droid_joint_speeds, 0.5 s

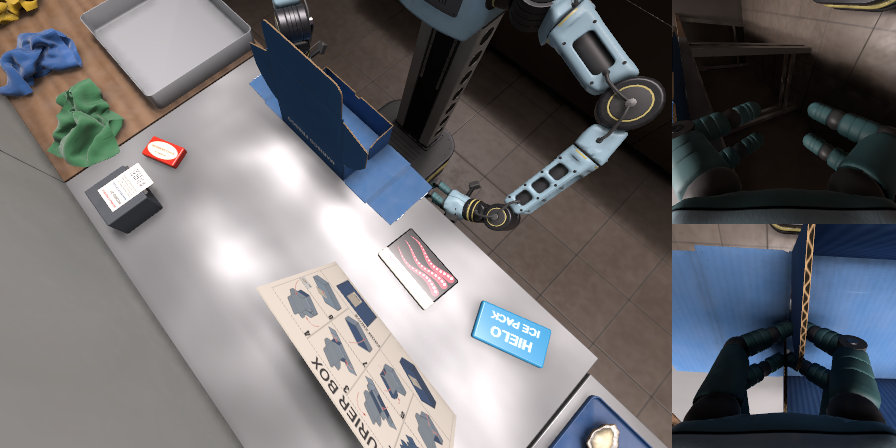R joints 115 25 -128 102 -72 60 152, 455 -98 850, 1 0 -100, -5 100 0, 0, tips 19 4 124, 19 17 128, -19 8 121, -19 -6 120. L joints 68 82 -115 86 -17 54 54, 373 338 730, 16 -79 -59, -12 57 -81, 42, tips 19 29 113, 19 -29 113, -19 -29 113, -19 28 112. Torso joints 628. Base. Camera 790 436 1577, -19 -24 -95, -74 67 -2

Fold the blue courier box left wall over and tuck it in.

[0.00, 0.00, 0.00, 0.00, 0.00, 0.00, 0.00, 1.00, 0.000, 0.000, 0.000, 0.000, 0.000, 0.000, 0.000, 0.000, 0.000, 0.000, 0.000, 0.000, 0.28, 0.25, 0.28, 0.38, -0.49, 0.33, 0.58, 0.63, 0.000, 0.000, 0.000, 0.000, 0.000, 0.000, 0.000, 0.000, 0.000, 0.000, 0.000, 0.000, 0.000, 0.000, 0.000, 0.000]
